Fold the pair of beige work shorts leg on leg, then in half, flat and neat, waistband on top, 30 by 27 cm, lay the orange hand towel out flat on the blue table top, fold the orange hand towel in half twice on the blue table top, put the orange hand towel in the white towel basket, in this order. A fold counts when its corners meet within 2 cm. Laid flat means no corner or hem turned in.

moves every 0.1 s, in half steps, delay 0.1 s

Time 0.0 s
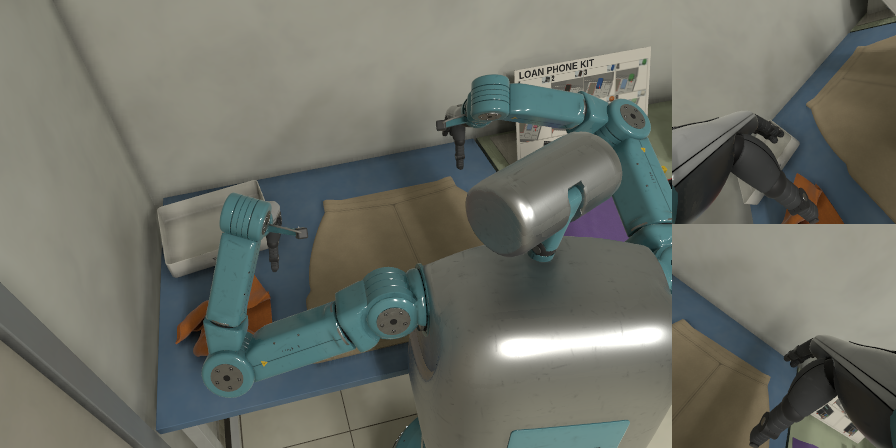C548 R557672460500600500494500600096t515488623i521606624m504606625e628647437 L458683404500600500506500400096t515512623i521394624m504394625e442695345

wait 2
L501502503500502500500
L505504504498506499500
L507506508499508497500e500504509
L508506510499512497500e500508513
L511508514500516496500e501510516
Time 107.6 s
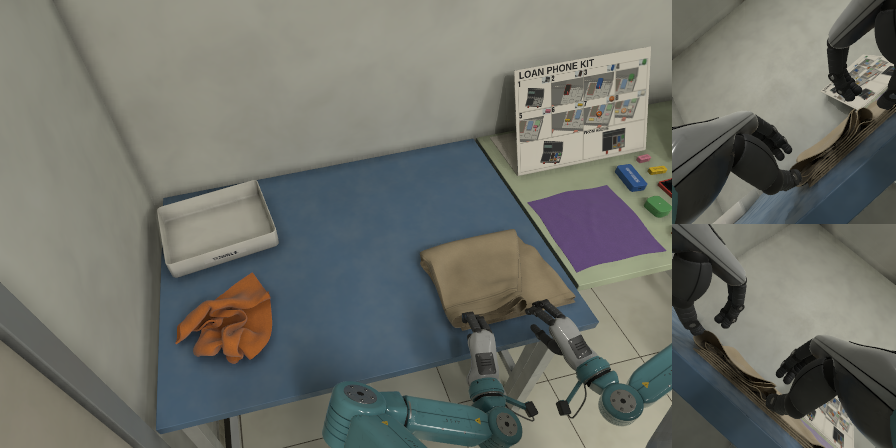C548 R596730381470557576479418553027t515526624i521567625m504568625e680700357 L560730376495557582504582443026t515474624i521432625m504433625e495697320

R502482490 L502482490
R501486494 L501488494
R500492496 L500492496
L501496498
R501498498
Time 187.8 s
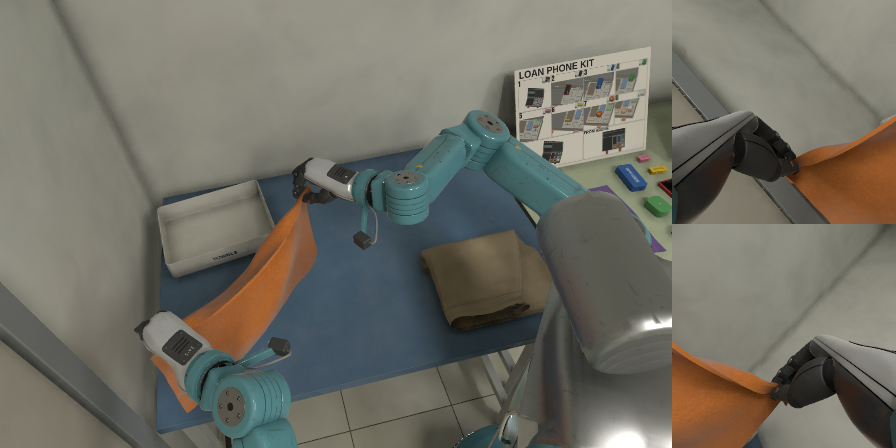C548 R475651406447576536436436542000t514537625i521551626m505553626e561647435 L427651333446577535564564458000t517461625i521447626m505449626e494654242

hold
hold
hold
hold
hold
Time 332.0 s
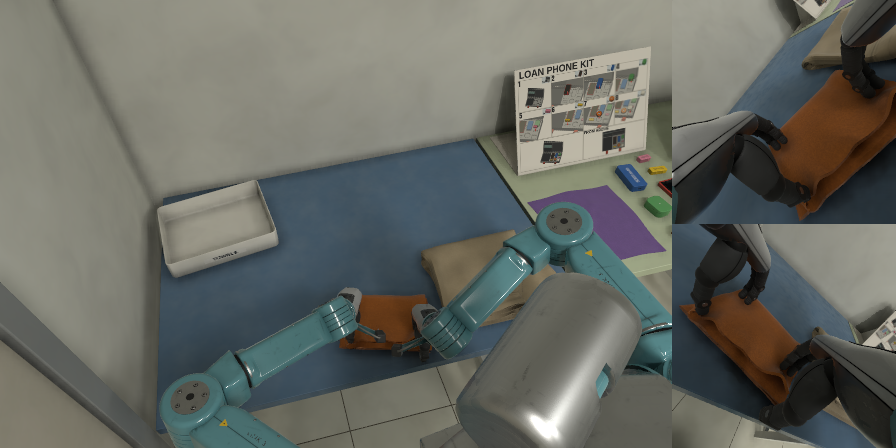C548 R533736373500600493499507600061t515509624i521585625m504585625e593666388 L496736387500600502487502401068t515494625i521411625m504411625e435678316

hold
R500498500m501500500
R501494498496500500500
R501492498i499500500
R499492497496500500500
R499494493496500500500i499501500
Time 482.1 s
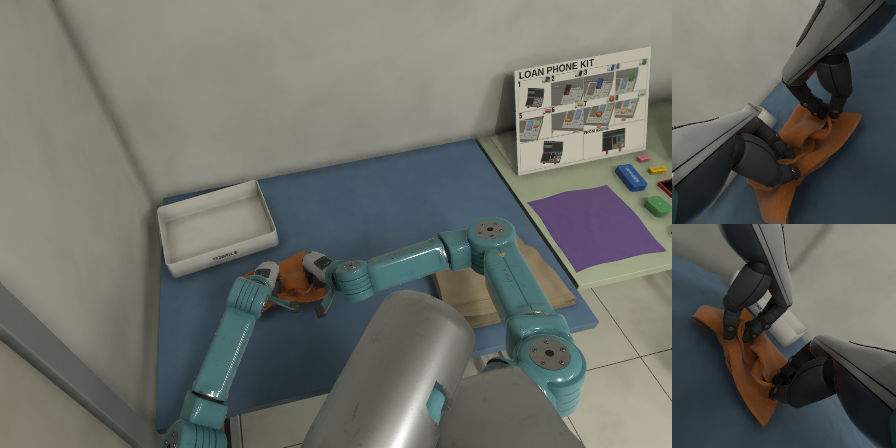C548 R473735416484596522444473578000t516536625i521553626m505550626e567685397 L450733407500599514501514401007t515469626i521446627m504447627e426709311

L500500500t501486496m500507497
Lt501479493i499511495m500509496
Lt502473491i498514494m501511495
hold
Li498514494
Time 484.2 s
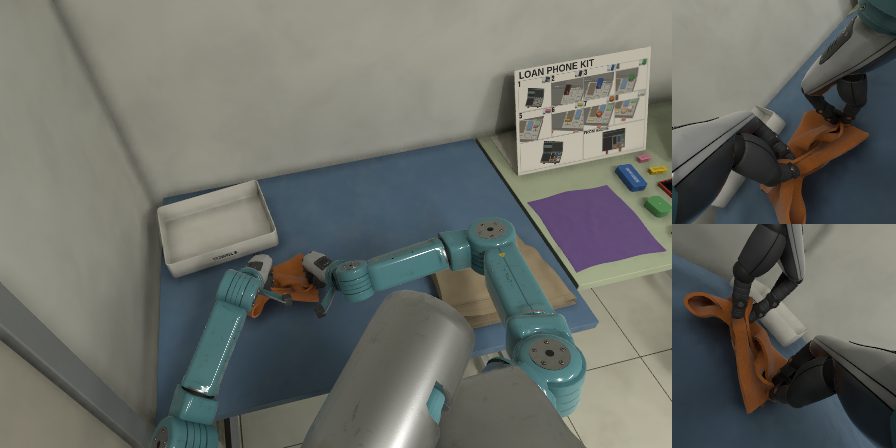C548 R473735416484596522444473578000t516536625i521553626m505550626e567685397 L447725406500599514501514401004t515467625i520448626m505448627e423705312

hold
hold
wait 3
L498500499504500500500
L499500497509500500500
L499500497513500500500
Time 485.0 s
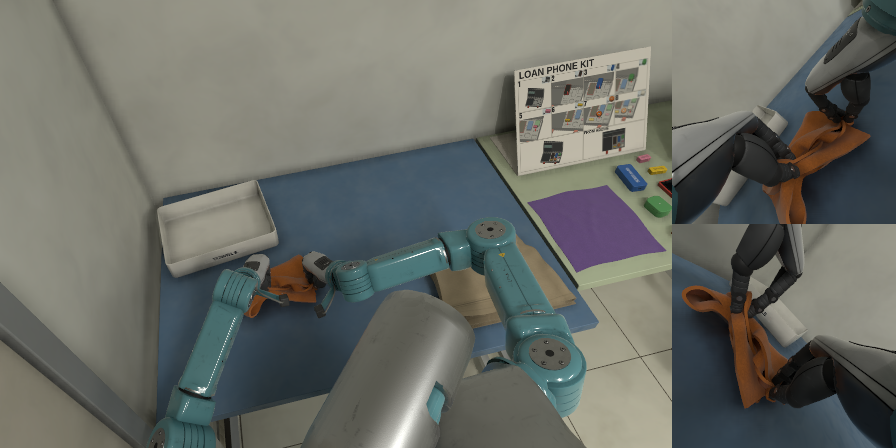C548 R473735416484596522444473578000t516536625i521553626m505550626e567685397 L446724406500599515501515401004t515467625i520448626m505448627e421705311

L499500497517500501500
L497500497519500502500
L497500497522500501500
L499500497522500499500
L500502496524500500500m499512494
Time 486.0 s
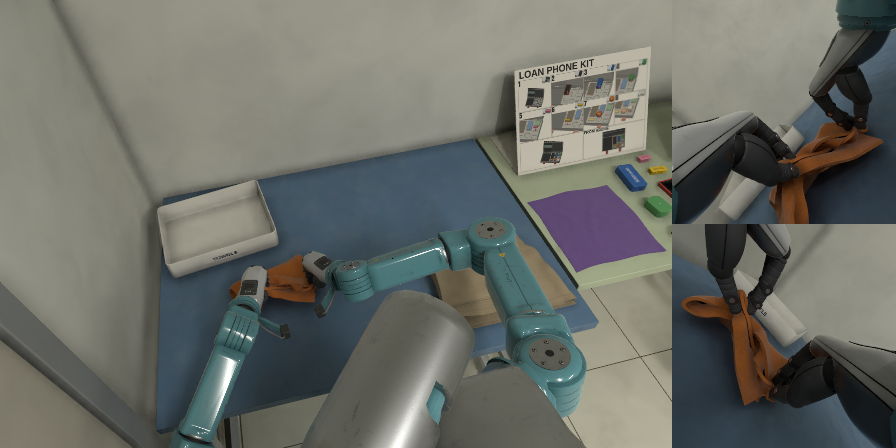C548 R473735416484596522444473578000t516536625i521553626m505550626e567685397 L445724406500585552501552415003t515466625i520447626m502448627e421720294

L498502495524500500500
L499502497524500500500
L499502497522500499500
L498502499521500498500
L498502499520500500500
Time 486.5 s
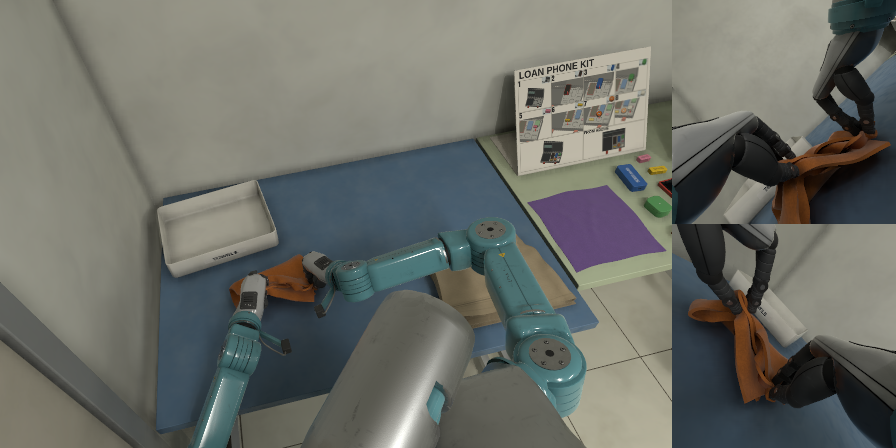C548 R473735416484596522444473578000t516536625i521553626m505550626e567685397 L445724405500573569501569427003t515466625i521447626m502448627e425727287

L498502499517500501500
L499502497513500501500
hold
L500500500503500499500
hold
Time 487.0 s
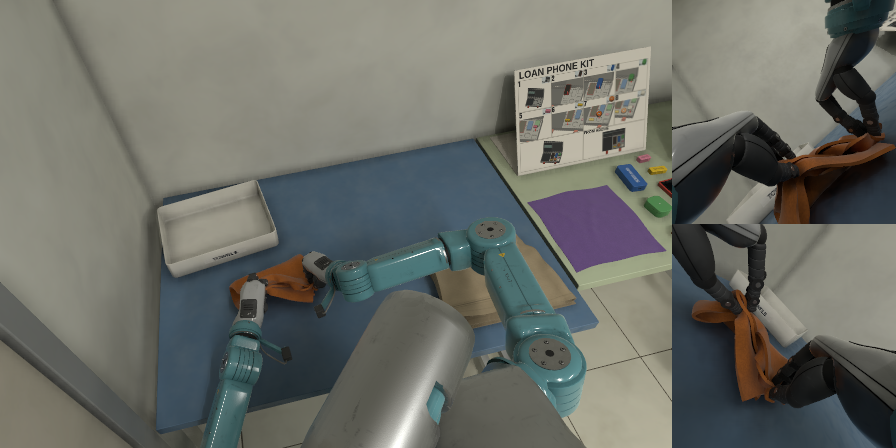C548 R473735416484596522444473578000t516536625i521553626m505550626e567685397 L444724405500565576500576435003t515466625i521447626m502448627e428730285

hold
Li500500499m501495500
Li500495501
Li500495501m501495500
Li500495500m502495499
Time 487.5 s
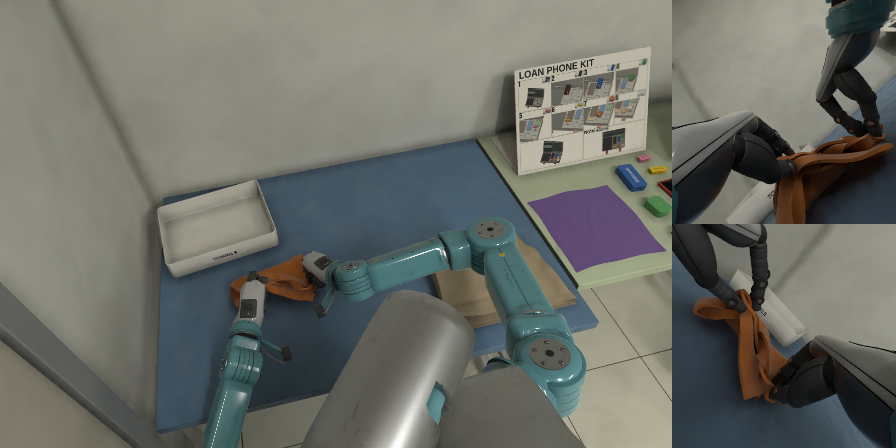C548 R473735416484596522444473578000t516536625i521553626m505550626e567685397 L444724405500565576501576435003t516456623i521437628m502438629e428730285

Li500495500m502495499
Li500495500m501496499
Li500496500m500500499
Lm500502498
Li500501499m500503498
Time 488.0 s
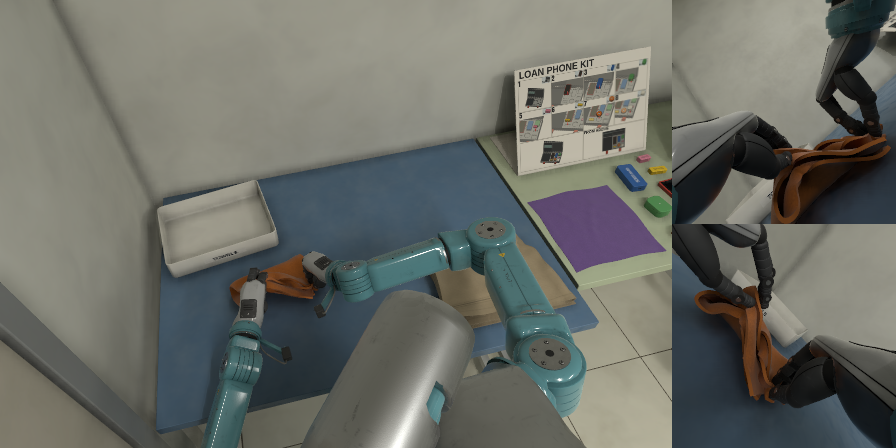C548 R473735416484596522444473578000t516536625i521553626m505550626e567685397 L444724405500565576501576435002t517446619i521426628m504431628e428730285

Lm500503498
Li500504499m500504498
Li500505499
L500500500i500506499
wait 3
Lt497515506i500502499m500502498
hold
Li500502499
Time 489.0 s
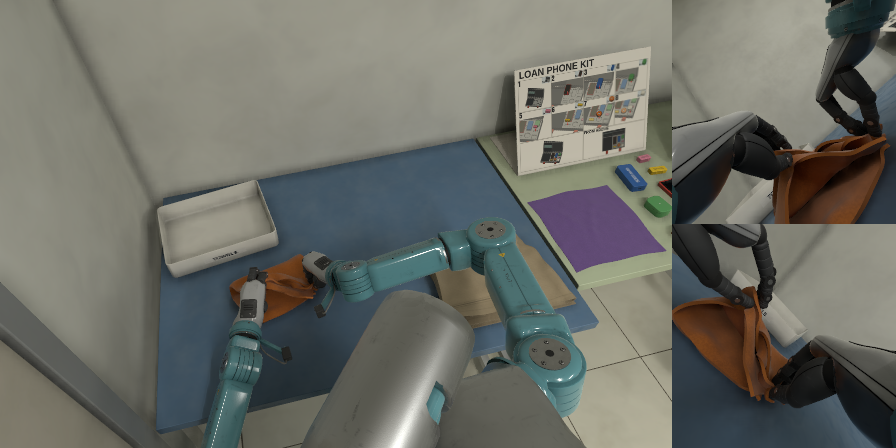C548 R473735416484596522444473578000t516536625i521553626m505549626e567685397 L444724405500565576501576435009t515456623i521430627m504432626e428730285

Li500502499
Li500503499
hold
hold
hold
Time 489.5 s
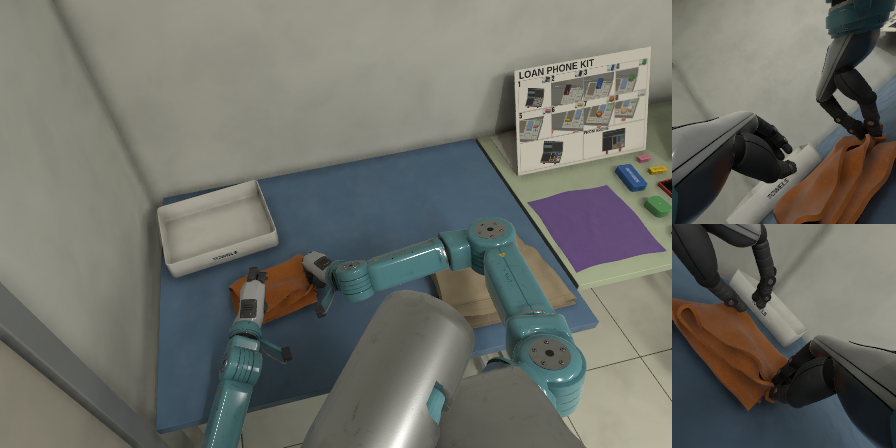C548 R473735416484596522444473578000t516536625i521553626m505549626e567685397 L444724405500564576501576436012t514460624i521433626m504433625e428730285

hold
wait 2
L502500490500494500500t501513500m500501500
L503498479497490501500t501515500i500499500m500499500
L504498471496486500500
L503498469496484500500
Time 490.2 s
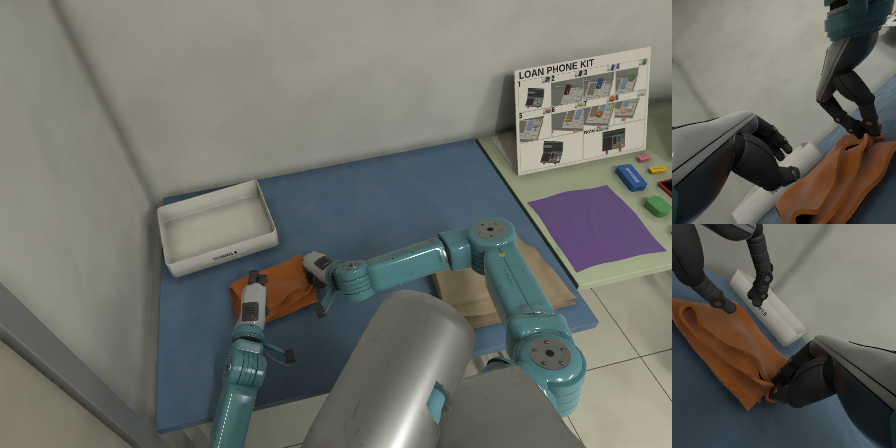C548 R473735416484596522444473578000t516536625i521553626m505549626e567685397 L445724402495566575504575434026t515473624i521432626m504432625e432733282

L504498467496480500500
L505500469496478500500e539520487
L503504475496478500500e528514491
L501508478494480499500e519508493
L501518483495482497500e513506495
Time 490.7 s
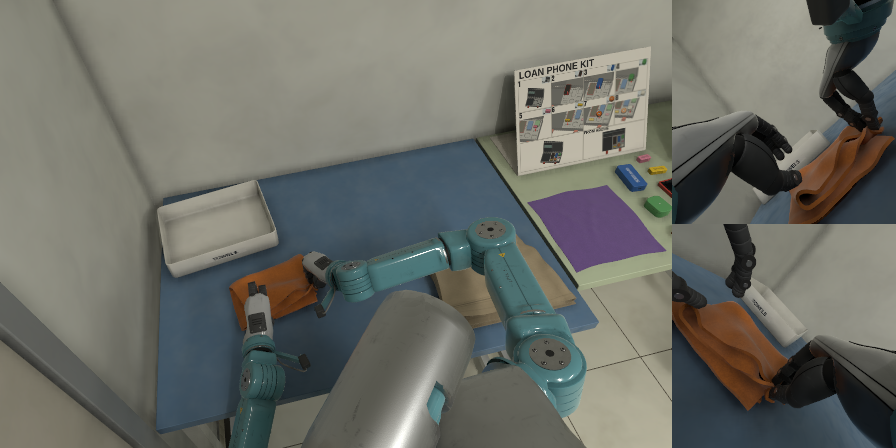C548 R473735416484596522444473578000t516536625i521553626m505549626e567685397 L445724395483568571516573434028t515475624i521432626m504432625e439737279

L501526487496484498500e508504493
L497530492498486499500e505504494
L498526495497490501500e506504496
L499516497
hold
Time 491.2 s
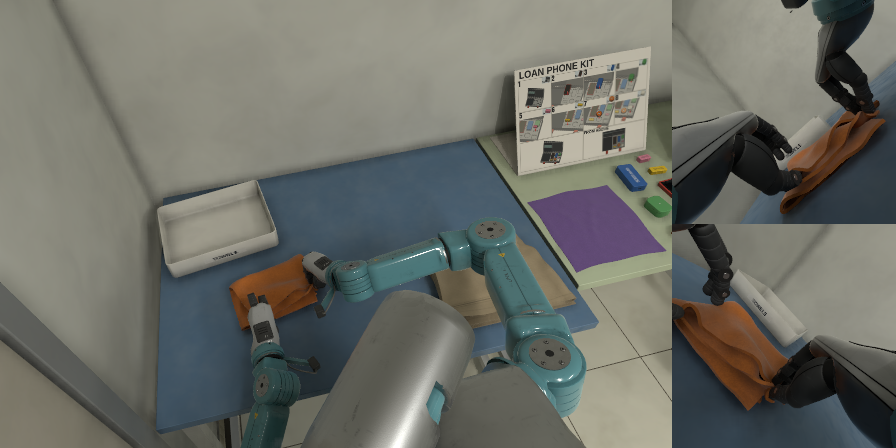C548 R473735415484596522444473578000t516536625i521553626m505549626e567685397 L444730392475571566524571434028t515475624i521432626m504432625e441739277

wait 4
L497500501
hold
hold
hold
L498502504
L497502507
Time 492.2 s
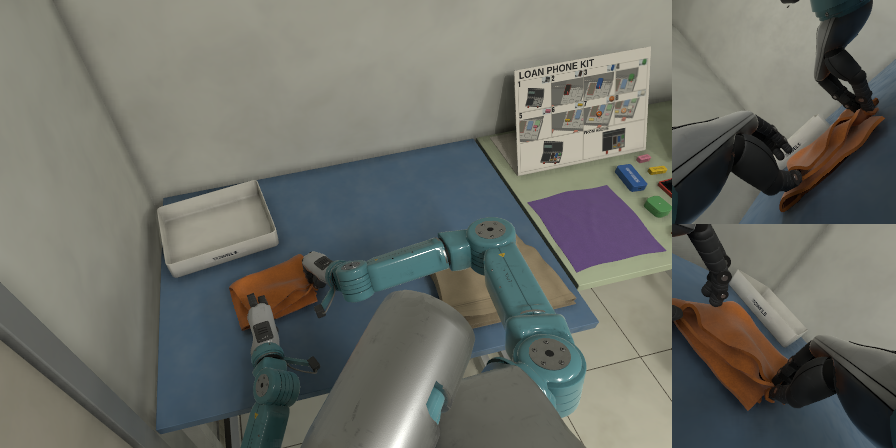C548 R473735416484596522444473578000t516536625i521553626m505549626e567685397 L444730392475571566524571434028t515475624i521432626m504432625e441739277

L495502511e494494508
L492502512e486492511
L492504512e482490511
L492504514e482490511
L491502516e488492512
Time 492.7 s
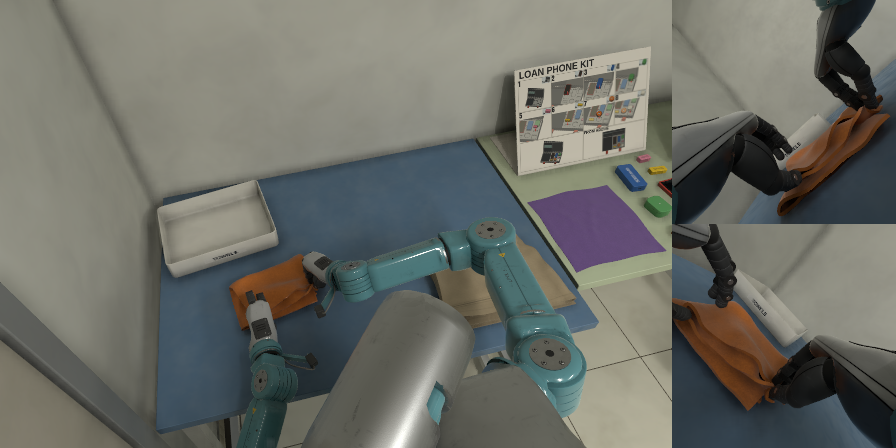C548 R473735416484596522444473578000t516536625i521553626m505549626e567685397 L442731395475571566524571434028t515475624i521432626m504432625e438737280

L492502514e492494512
L490502513
L491502511
L493500510
L496500509
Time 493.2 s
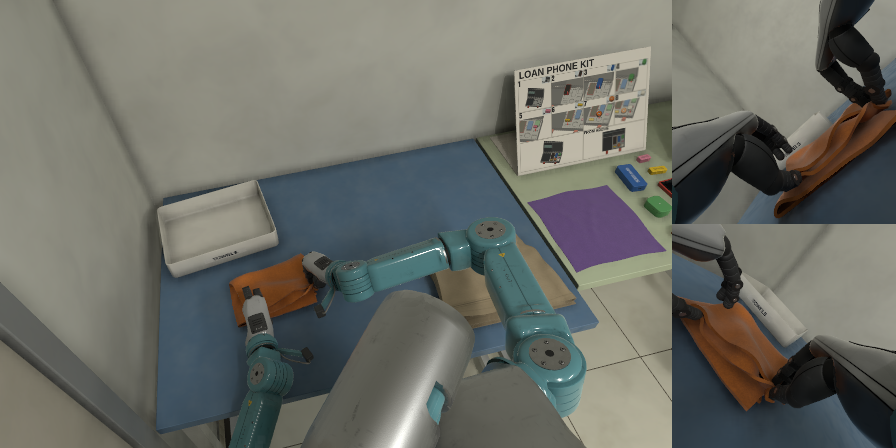C548 R473735415484596522444473578000t516536625i521553626m505549626e567685397 L440732398475571566524571434028t515475624i521432626m504432625e437735283

hold
L499500502
hold
hold
L499500502495500497500t500502501i500498500m500498500
L498498504489500495500
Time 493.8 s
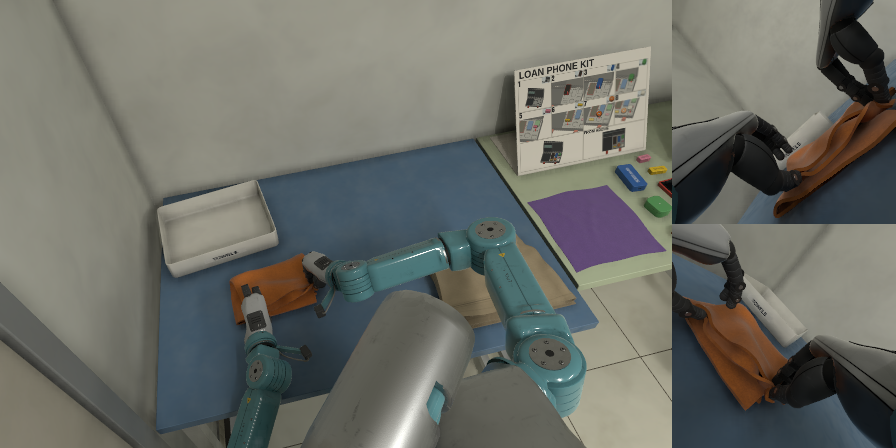C548 R473735416484596522444473578000t516536625i521553626m505549626e567685397 L439732399476571566524570433028t515475624i521432626m504432625e436735284

L497498505485500493500
L498500504483502494500t501501500
L498500504481502493500t500500499
L497498505479502493500
L497498505477502492500
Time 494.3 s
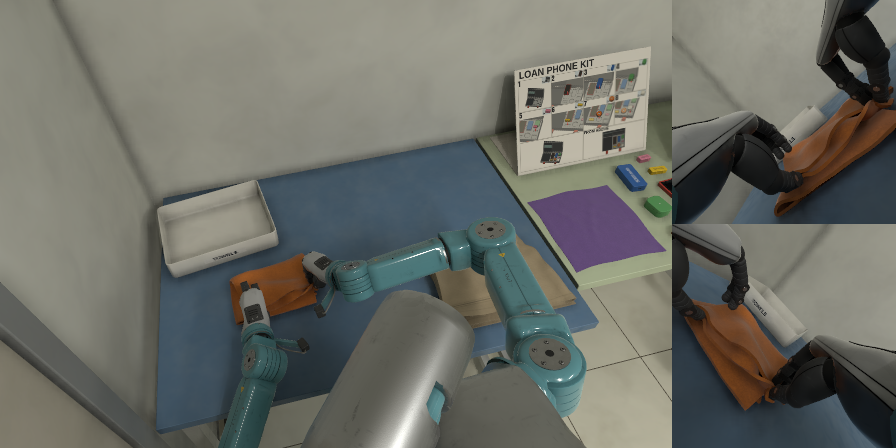C548 R473735416484596522444473578000t516536625i521553626m505549626e567685397 L439732400480581555527558424032t515477624i521430626m504430625e433731290

L497500505476502491500
L497500507474502490500e483470536
L497500507474502490500e476462537
L497500505474502490500e472458538
L497500505474502490500
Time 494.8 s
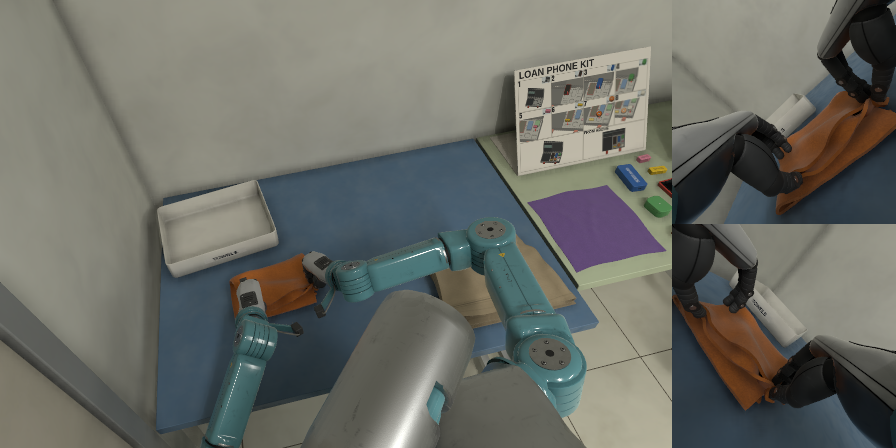C548 R473735416484596522444473578000t516536625i521553626m505549626e567685397 L439732401488593535530537412032t515477624i521430626m504430625e428723299

L497502507473502492500
L497502507473500492500
L497502505474500490500
L497502505476502491500
L497502505476502491500
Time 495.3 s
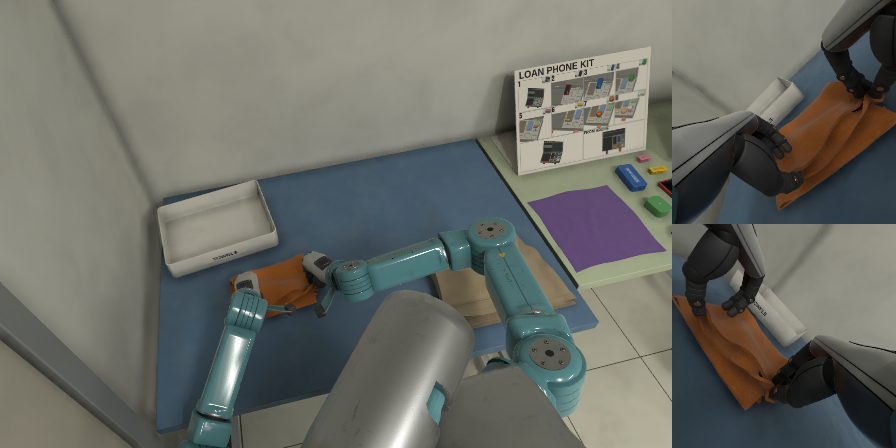C548 R473735416484596522444473578000t516536625i521553626m505549626e567685397 L438733401496599512531513406032t515477624i521430626m504430625e428715308

L497504505477500492500
L497504505481500493500
L498504504483500494500
L498502504485500495500
L499502502486500496500
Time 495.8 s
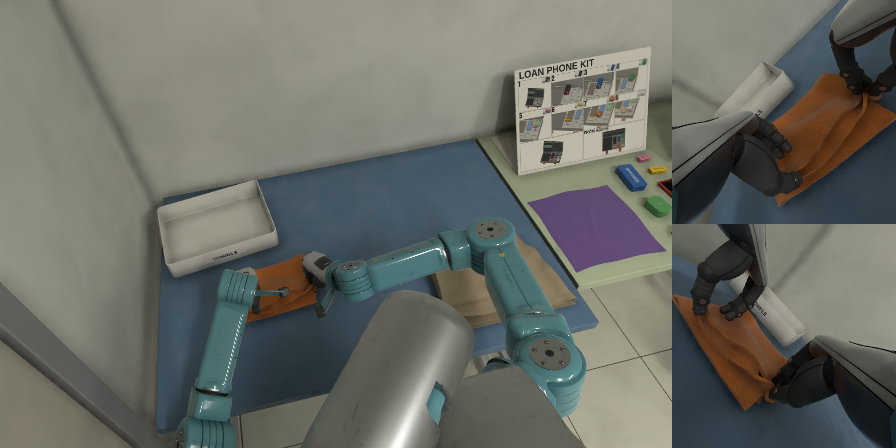C548 R473735416484596522444473578000t516536625i521553626m505549626e567685397 L438734402502600495530494405032t515477624i521430626m504430625e430710314

L499502502
hold
hold
hold
L497502501t500496500i500506500m500505500
L495502502
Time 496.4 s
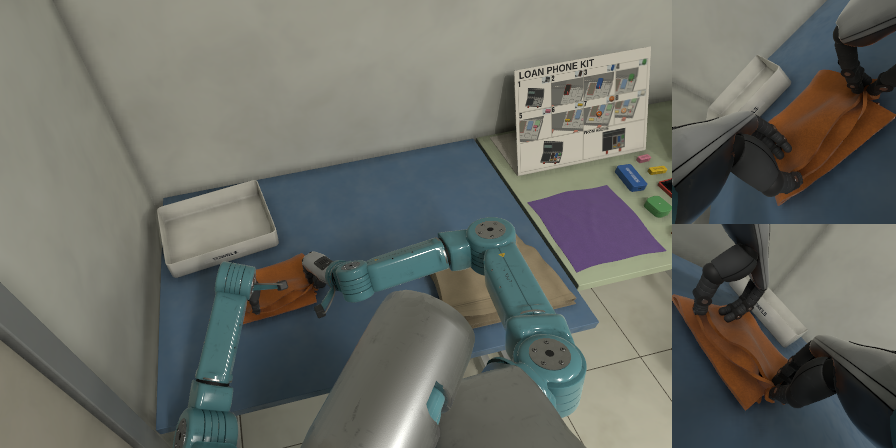C548 R473735416484596522444473578000t516536625i521553626m505549626e567685397 L438735402504599489530488405031t515477624i521430626m504430625e431707316

L497502503502500501500t500496500i500506500m500505500
L498502504504500502500t500496500i500506500m500505500
L498502504504500502500i500506500m500505500
L498502504504500502500t500496501i500507500m500505500
L498502504504500502500t500496500i500507499m500506499
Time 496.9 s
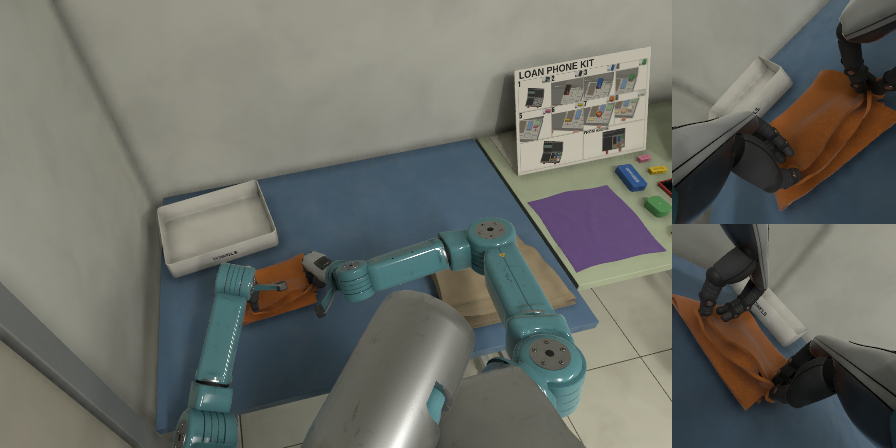C548 R473735416484596522444473578000t516536625i521553626m505549626e567685397 L437735403503600491530491405017t515471624i521440626m504438626e431708316

L498500504505500503500t500495500i500507499m500506500
L499498502506500501500t500494500i500506500m500505500
L499498502506500501500i500505500m500505500
L499498502505500503500t500494500i500506499m500505500
L499498502505500503500t500494500m500505500
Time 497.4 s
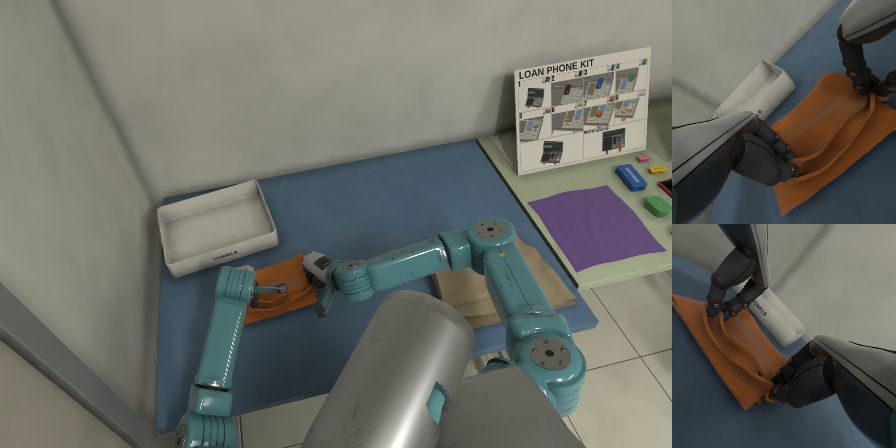C548 R473735416484596522444473578000t516536625i521553626m505549626e567685397 L437735404501600496530496405001t516464625i522449626m504447626e430709315

L500498500505500503500t500493500i500504499m500506500
L501498498506500501500t500493499i499503499m501502499
Lt500487496i498508497m501505498
Lt501479492i498514494m501507496
Lt502475490i498517493m501510495
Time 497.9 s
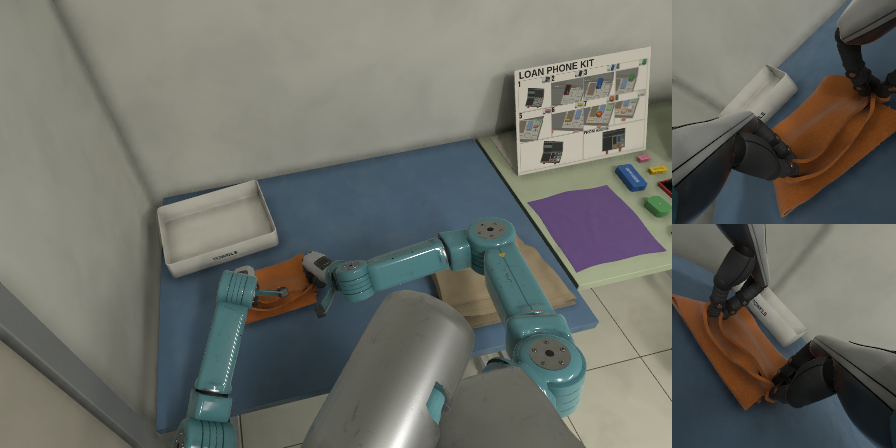C548 R473735416484596522444473578000t516536625i521553626m505549626e567685397 L437734404500600500530500405000t516463626i521450626m504449626e430711313

hold
hold
Lm500508496
R499498502 L500498500
R498492504498500499500 L499494502504502502500
R497484505495502497500 L501490503507502503500
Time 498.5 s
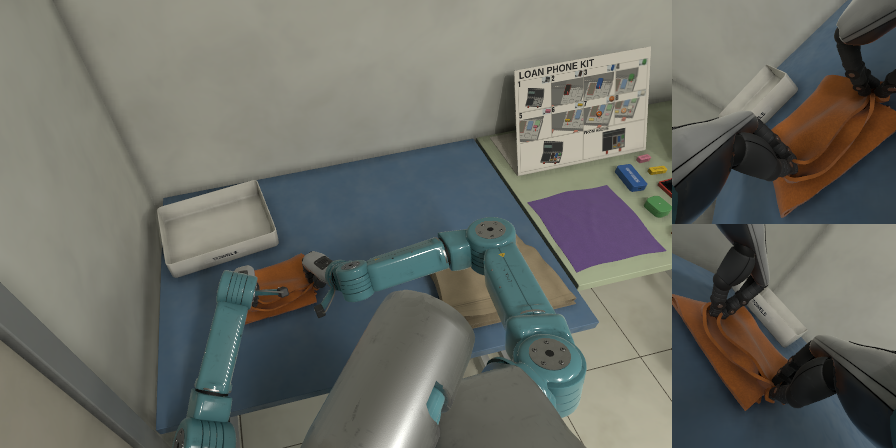C548 R473734416485596522444474579000t516536625i521553626m505549626e566685397 L437734404500600501530501405000t515461625i521451625m504451626e429711313

R497478507494502495500 L499488502507502503500
R496476509494502495500e489474504 L499484502508502502500
R496474509494502495500 L498480504510502502500
R495470511494502495500 L499480506512502503500
R495470511494502495500 L499478506514502504500
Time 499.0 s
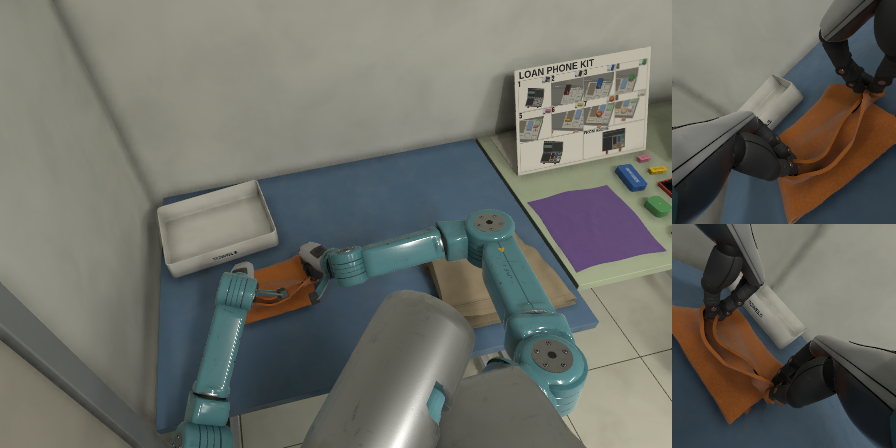C548 R472728418489598516445481581000t516536625i521553626m505549626e564679398 L437729405498599510528510404000t515461625i521451625m504451626e428711312

R495470511493502497500 L499476506512502503500
R495468511496504498500 L498474508
R496468514 L497472512504502502500e491482509
R496470514 L497472512
R494470513502502501500 L495472511500502500500
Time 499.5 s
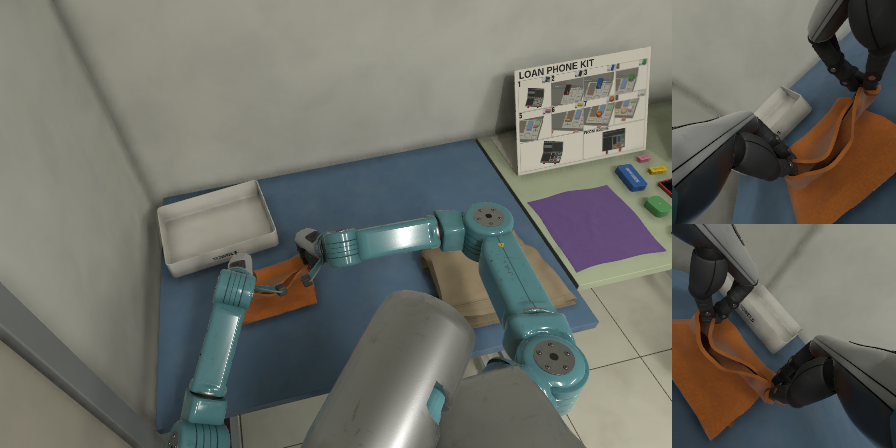C548 R471720421491599513446484583000t516536625i521553626m505549626e562675399 L436723408496599516526516405000t515461625i521451625m504451626e427709313

R495472511 L495472511500502500500
R497474512500502500500 L495474511502502501500
R498476510500502500500 L495476511
R496480509502502501500 L495478511
R497484507502502501500 L496480509
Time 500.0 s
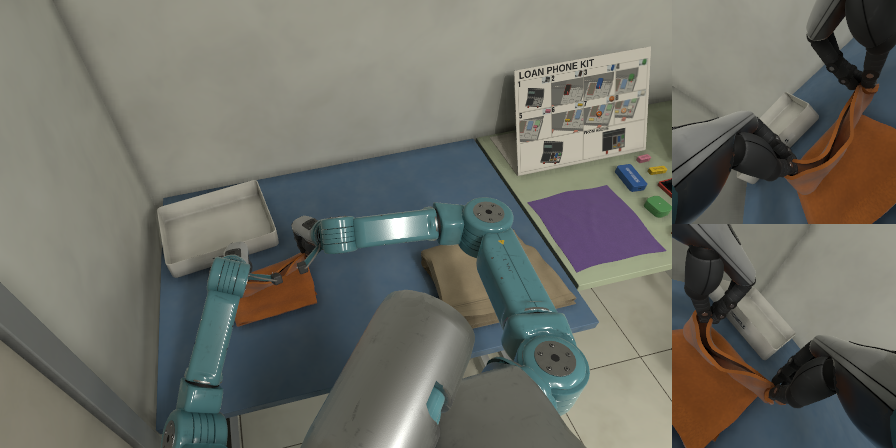C548 R470714424491599514448483584000t516536625i521553626m505549626e561672399 L435716411496599516525517405000t515461625i521451625m504451626e427705315

R497488505 L497486505
hold
hold
hold
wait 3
R500492500e500488500 L500492500
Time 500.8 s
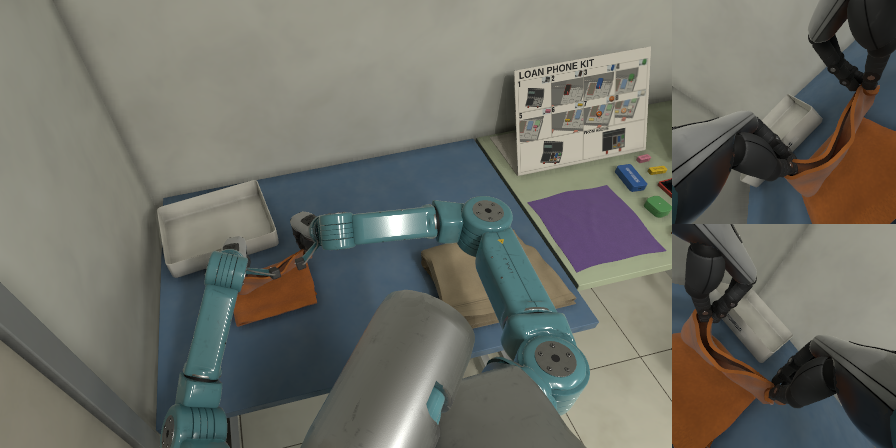C548 R469712425491598515448483584000t516536625i521553626m505549626e561671399 L435714412496599516525517405000t515461625i521451625m504451626e427703317

R501484498 L501484498502500501500
R501478498502502501500 L501478498
R502478496 L502478496502500501500
R502474496502500501500 L502474496
R503472495502500501500 L502472496503500499500
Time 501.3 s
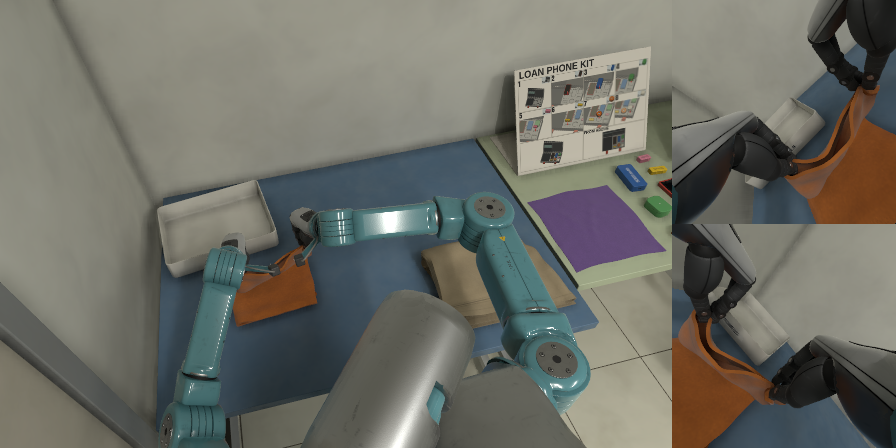C548 R470706424490598516449481584000t516536625i521553626m505549626e561668399 L435709411495598518525518405000t515461625i521451625m504451626e426701317

R503470495 L503470495504500500500
R503468495502502501500 L503468495
R505466494504502502500 L503466493502500501500
R505466494 L503466493502500501500
R506466492502500501500 L504464491e484478501
